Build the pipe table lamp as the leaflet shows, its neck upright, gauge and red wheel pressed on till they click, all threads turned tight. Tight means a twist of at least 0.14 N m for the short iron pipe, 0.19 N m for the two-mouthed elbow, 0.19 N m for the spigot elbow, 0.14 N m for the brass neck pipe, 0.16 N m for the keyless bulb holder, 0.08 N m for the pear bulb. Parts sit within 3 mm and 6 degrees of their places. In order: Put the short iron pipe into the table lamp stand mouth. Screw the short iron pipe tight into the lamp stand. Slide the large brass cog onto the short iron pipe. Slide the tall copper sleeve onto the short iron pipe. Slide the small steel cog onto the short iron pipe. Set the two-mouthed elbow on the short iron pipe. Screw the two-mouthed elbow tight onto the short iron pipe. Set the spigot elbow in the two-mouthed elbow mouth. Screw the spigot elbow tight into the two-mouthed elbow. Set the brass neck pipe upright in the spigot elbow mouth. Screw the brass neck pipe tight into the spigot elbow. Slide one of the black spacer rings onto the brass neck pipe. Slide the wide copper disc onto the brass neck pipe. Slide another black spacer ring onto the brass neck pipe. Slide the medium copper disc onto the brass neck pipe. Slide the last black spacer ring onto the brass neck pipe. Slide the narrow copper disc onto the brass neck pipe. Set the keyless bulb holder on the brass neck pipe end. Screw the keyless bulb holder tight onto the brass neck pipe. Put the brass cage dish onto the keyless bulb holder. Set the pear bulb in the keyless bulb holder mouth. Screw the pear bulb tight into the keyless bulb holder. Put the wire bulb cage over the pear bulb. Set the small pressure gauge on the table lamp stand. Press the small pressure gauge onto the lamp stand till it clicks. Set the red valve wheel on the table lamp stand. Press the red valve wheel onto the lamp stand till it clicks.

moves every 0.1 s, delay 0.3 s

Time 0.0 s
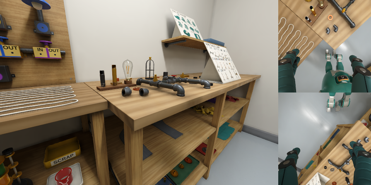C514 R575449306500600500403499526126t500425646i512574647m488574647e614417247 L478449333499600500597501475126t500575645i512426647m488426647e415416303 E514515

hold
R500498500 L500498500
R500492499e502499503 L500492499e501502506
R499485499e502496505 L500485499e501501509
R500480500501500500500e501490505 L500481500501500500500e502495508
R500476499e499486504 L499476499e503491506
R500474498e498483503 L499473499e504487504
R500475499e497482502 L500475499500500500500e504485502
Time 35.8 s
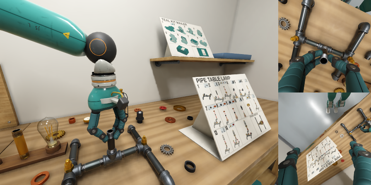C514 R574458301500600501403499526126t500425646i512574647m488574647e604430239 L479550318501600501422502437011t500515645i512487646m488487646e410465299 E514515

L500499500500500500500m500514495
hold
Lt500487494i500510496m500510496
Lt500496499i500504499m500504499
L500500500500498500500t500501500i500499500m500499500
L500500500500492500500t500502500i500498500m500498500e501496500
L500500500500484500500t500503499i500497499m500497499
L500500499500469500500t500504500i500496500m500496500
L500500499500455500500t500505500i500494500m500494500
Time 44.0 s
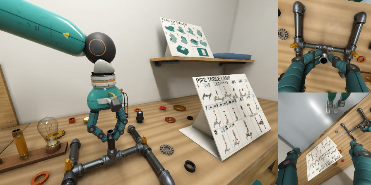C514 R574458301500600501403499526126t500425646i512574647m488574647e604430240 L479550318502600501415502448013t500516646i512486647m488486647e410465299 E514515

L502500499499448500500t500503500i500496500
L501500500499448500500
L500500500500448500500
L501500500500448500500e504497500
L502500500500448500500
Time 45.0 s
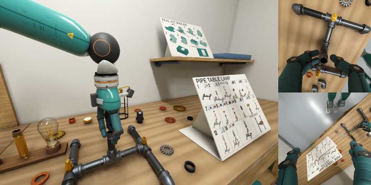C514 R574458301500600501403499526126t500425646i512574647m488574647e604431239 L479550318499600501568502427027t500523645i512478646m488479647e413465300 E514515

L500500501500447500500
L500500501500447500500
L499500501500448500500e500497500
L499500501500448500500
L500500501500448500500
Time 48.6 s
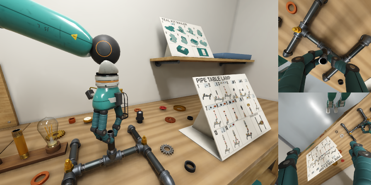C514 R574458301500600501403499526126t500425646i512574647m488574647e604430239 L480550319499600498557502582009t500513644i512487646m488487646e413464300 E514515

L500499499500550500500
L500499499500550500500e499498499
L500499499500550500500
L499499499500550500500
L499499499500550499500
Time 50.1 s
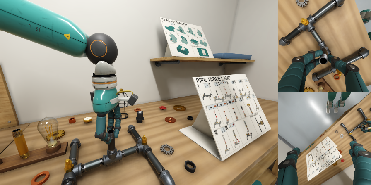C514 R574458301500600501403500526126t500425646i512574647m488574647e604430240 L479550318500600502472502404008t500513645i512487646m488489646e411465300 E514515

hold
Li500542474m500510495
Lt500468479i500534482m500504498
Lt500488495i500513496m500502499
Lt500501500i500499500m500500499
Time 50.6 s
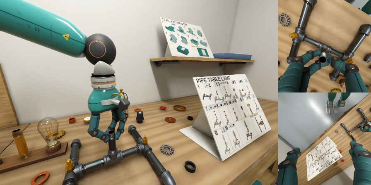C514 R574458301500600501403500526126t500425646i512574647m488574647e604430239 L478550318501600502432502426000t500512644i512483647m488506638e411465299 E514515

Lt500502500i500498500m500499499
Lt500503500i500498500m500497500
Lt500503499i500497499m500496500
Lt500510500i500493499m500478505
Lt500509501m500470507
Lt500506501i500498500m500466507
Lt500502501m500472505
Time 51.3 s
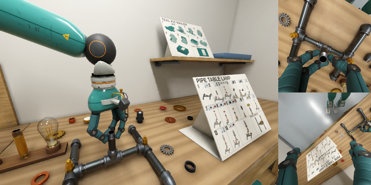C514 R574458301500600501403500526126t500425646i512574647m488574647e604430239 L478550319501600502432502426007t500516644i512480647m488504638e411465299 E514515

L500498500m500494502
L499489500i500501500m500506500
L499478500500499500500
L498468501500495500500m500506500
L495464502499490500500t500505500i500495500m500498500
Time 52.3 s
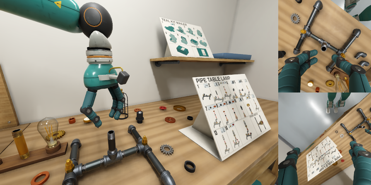C514 R574458301500600501403499526126t500425646i512574647m488574647e604430239 L476535320502600501443502418041t500530646i512471647m488472647e406457297 E514515

L452516524500455500500
L452517524500453500500
L452517524499452500500m500499500
L452517524499451500500
L453517524500451500500
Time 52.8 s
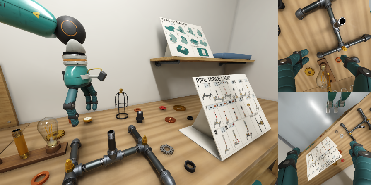C514 R574458301500600501403499526126t500425646i512574647m488574647e604430239 L453538331501600501507501400084t500551646i512450647m488450647e394457290 E514515

L452516524500452500500e494505496
L452517524500453500500
L454520523500457500500
L456524521500461501500
L466527517500468501500
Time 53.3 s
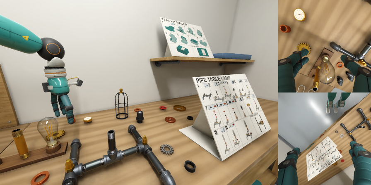C514 R574458301500600501403499526126t500425646i512574647m488574647e604430240 L427548344501600500583499445085t500551646i512450647m488450647e388462286 E514515

L478529512500476500500
L488526506500484500500
L495520503501490501500
L499511501501495501500
hold
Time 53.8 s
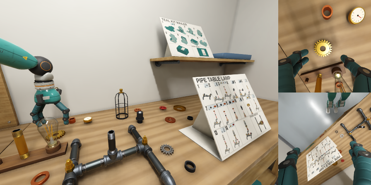C514 R574458301500600501403499526126t500425646i512574647m488574647e604430239 L407561354501600500600500508085t500551646i512450647m488449647e390471289 E514515

hold
hold
L502507498
L504515497499501499500
L503517498
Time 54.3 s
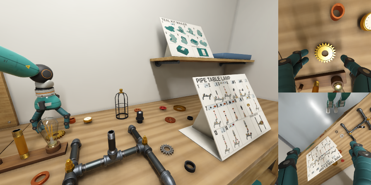C514 R574458301500600501403499526126t500425646i512574647m488574647e604430239 L406566355500600500598500518085t500551646i512450647m488449647e391474290 E514515

L501514499500500500500
L500511500
L500509500
L500505500
hold
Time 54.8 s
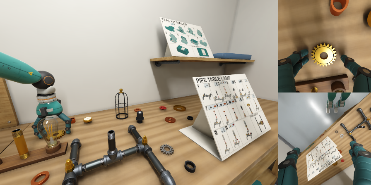C514 R574458301500600501403499526126t500425646i512574647m488574647e604430239 L407573354500600500598500517085t500551646i512450647m488449647e392478291 E514515

hold
hold
L500500500
L500496500t500496500i500504500m500505500
L500495501t500495500i500505500
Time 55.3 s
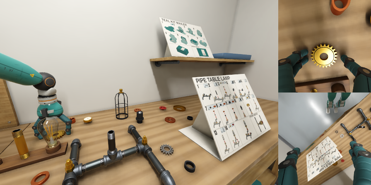C514 R574458301500600501403499526126t500425646i512574647m488574647e604431240 L407574354499600500598501518085t500551646i512449646m488449646e393479291 E514515

Li500505500m500505500
Li500505500m500505500
Li500505500m500505500
Lt500498500i500505500m500505500
Lt500497500i500505500m500505500
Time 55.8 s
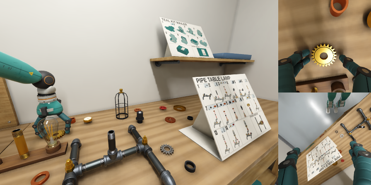C514 R574458301500600501403499526126t500425646i512574647m488574647e604430240 L407572355500600500598500517076t500547646i512454647m488454646e392478291 E514515

Lt500497500i500505500m500505500
Lt500496500i500505500m500505500
Lt500495500i500505500m500505500
Lt500495500i500501500m500505500
Lt500495500i500499500m500505500
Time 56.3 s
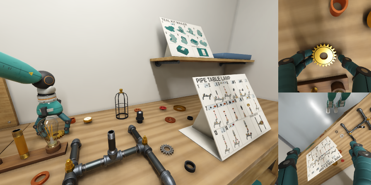C514 R574458301500600501403499526126t500425646i512574647m488574647e604430239 L407572355500600500598500517066t500544646i512461647m488461646e392478291 E514515

Lt500495500m500505500
Lt500495500m500505500
Lt500495500m500505500
Lt500495500m500505500
L500501500t500495500m500505500
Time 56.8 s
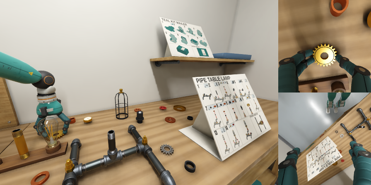C514 R574458301500600501403499526126t500425646i512574647m488574647e604430240 L407572355500600500598500517056t500537646i512462647m488466647e392478291 E514515

Lt500495500
Lt500495500m500506500
Lt500499500
hold
Lt500493498i500505499m500506498
Lt500486496i500510499m500510497
Lt500481494i500513498m500514496
hold
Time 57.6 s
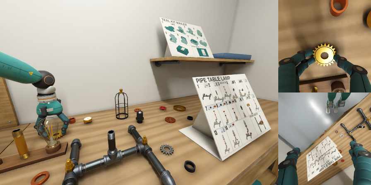C514 R574458301500600501403499526126t500425646i512574647m488574647e604430240 L407572355500600500598500517051t500532646i512462647m488467647e392478291 E514515

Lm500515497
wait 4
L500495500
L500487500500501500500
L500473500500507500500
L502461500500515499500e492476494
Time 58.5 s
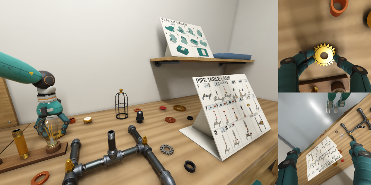C514 R574458301500600501403499526126t500425646i512574647m488574647e604430240 L407572355500600500598500517047t500531645i512466646m488466647e392478291 E514515

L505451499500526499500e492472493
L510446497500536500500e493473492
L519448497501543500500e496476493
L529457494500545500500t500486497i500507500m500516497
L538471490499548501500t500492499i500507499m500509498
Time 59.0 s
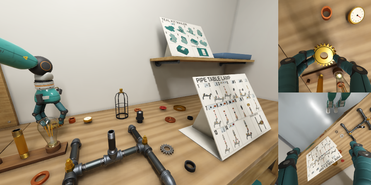C514 R574458301500600501403499526126t500425646i512574647m488574647e604430240 L408556354500600500600500495047t500530645i512466646m488466647e389468288 E514515

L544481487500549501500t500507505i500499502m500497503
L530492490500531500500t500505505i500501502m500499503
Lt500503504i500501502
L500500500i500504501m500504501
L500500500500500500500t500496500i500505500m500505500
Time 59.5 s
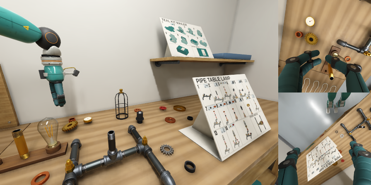C514 R574458301500600501403500526126t500425646i512574647m488574647e604431239 L424536350500600500561500421013t500511642i512479645m488484644e389459287 E514515

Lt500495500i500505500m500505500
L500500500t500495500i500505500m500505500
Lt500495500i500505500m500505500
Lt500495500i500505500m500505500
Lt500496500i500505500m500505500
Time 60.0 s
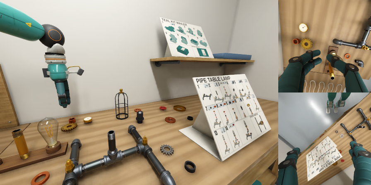C514 R574458301500600501403499526126t500425646i512574647m488574647e604430239 L427536349500600500553500415011t500512645i512482647m488486647e389459287 E514515

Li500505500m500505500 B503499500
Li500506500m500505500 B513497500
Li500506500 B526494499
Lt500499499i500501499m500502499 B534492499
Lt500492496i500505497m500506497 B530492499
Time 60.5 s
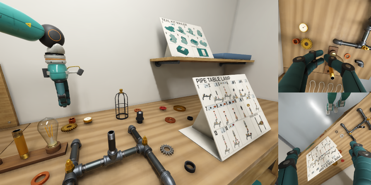C514 R574458301500600501403500526126t500425646i512574647m488574647e604431240 L427536349500600500554500416000t500506645i512489647m488493647e390459287 E514515

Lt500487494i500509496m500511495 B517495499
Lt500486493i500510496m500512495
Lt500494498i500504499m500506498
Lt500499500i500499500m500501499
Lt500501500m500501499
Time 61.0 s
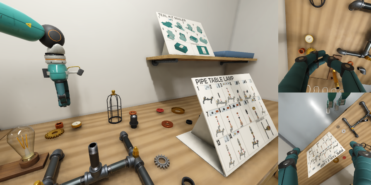C514 R574459301499600500403499526126t500425646i512574647m488574647e603430238 L427536349499600499554500416000t500503644i512495645m488496646e389459285 E514515

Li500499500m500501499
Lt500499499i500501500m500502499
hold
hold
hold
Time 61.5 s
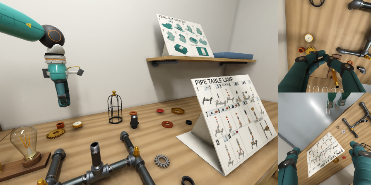C514 R574459301500600500403500526126t500425646i512574647m488574647e604431239 L427536349500600500554500416000t500504645i512494646m488496646e389459287 E514515

L494506504500496500500m500503499
R500499500 L485512506500490500500t500506501i500493501m500494501
L476520509500482500500t500527504i500474503m500474503
L471525512500476500500t500544502i500459501m500463502
L468528514500470500500t500540499i500463499m500461499
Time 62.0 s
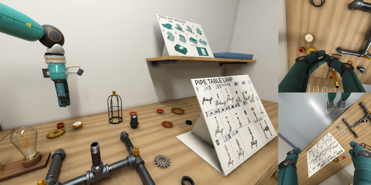C514 R574458301500600501403499526126t500425646i512574647m488574647e604431239 L426536349500600500555500417000t500504645i512494646m488496646e389460287 E514515

L468528514500467500500
L473527511500470500500m500486498
L479525508500475500500
L486527506501479500500
L492529503501481500500
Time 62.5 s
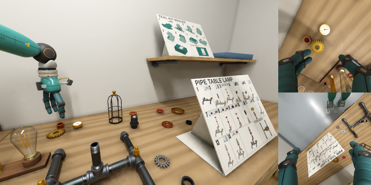C514 R574458301500600501403499526126t500425646i512574647m488574647e604430239 L411550356500600500587500451078t500549646i512453647m488455648e390467289 E514515

L496526501500486500500
L499519501500491500500
L500510501
hold
hold
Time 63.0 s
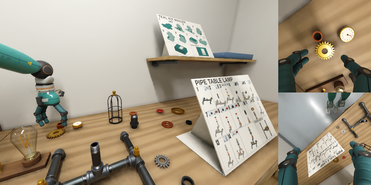C514 R574458301500600501403499526126t500425646i512574647m488574647e604430239 L404564358500600500599500488085t500552645i512449647m488450647e393476291 E514515

hold
L501507498
L502514497
L502516498
L501512500
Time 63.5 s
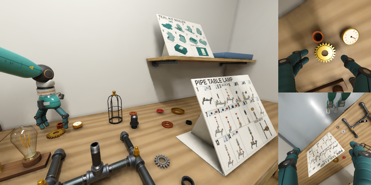C514 R574458301500600501403499526126t500425646i512574647m488574647e604430239 L404567359500600500600500492085t500552645i512449647m488450647e393478291 E514515

R500500500 L500509500
L500507500
L500504500
hold
L500503500500500500500
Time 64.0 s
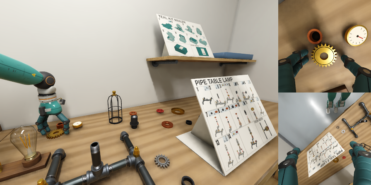C514 R574458301500600501403499526126t500425646i512574647m488574647e604430239 L404574358500600500600500492085t500552645i512449647m488450647e395482292 E514515

hold
L500502500
L500499500i500499500
L500496500t500493500i500504500m500504500
L500496501i500505500m500505500
L500497501t500495500i500505500
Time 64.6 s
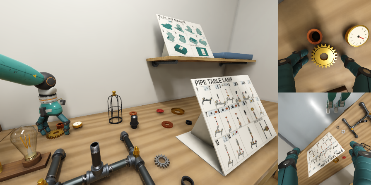C514 R574458301500600501403499526126t500425646i512574647m488574647e604431240 L404574358499600500600501492086t500552645i512450647m488449647e395482292 E514515

Li500505500m500505500
Li500505500m500505500
Lt500499500i500505500m500505500
Lt500497500i500505500m500505500
Lt500495500i500505500m500505500
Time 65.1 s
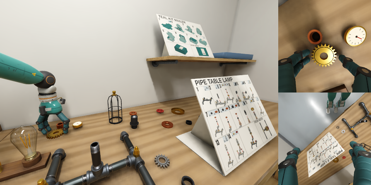C514 R574458301500600501403499526126t500425646i512574647m488574647e604430239 L405573358500600500600500492074t500546645i512455646m488454647e395481292 E514515

Lt500495500i500505500m500505500
Lt500495500i500505500m500505500
Lt500495500i500505500m500499500
Lt500495500i500505500m500499500
Lt500501500i500505500
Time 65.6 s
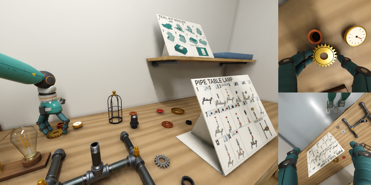C514 R574458301500600501403499526126t500425646i512574647m488574647e604430239 L405573358500600500600500492063t500542645i512462646m488461647e395481292 E514515

Lt500501500i500505500
Li500505500
Li500505500
Li500505500
Li500505500
Li500506500
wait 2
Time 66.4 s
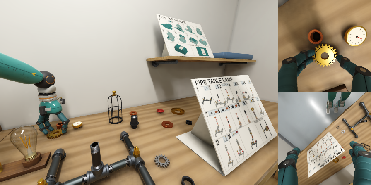C514 R574458301500600501403499526126t500425646i512574647m488574647e604430239 L404573358500600500600500492058t500539645i512468647m488461647e395481292 E514515

Li500506499
hold
Li500506499
Li500506500
hold
Li500506500
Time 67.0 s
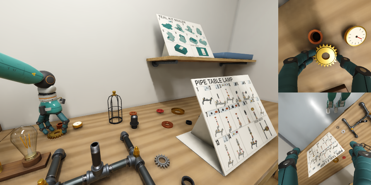C514 R574458301500600501403499526126t500425646i512574647m488574647e604430239 L404573358500600500600500492057t500539645i512470647m488461647e395481292 E514515

Li500507499
Li500507499
Li500507499
hold
Li500506499
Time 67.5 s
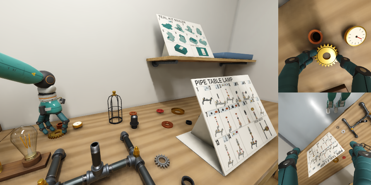C514 R574458301500600501403499526126t500425646i512574647m488574647e604430239 L404573358500600500600500492055t500539645i512473647m488461647e395481292 E514515

Li500506499
hold
Li500506499
Lt500499500i500506500
hold
Lt500499500i500506499
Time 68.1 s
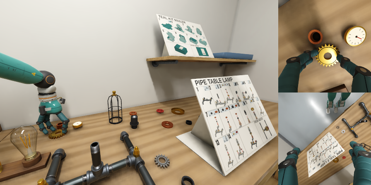C514 R574458301500600501403499526126t500425646i512574647m488574647e604430239 L404573358500600500600500492055t500540645i512476647m488461647e394481292 E514515

Lt500499500i500507499
Lt500499500i500507499
Lt500499500i500507499
Lt500497500i500504499m500502500
Lt500490499i500508497m500507499
